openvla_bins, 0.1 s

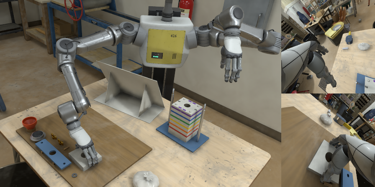R -256 290 1256, -6 85 53, 70 41 -58, 104, tips 8 -15 131, 25 117 132, 7 116 134, -11 116 130. L 354 -91 1118, -5 85 53, -2 -53 85, 104, tips 9 10 133, 25 -112 135, 6 -113 135, -11 -113 131. Base. Camera 953, 6 -85 -52

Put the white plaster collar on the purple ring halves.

131 118 122 128 128 128 246 128 128 128 128 128 128 128 128 128 128 128 128 128 128 128 128 128 128 255 128 128 128 128 128 128 128 128 128 128 128 128 128 128 128
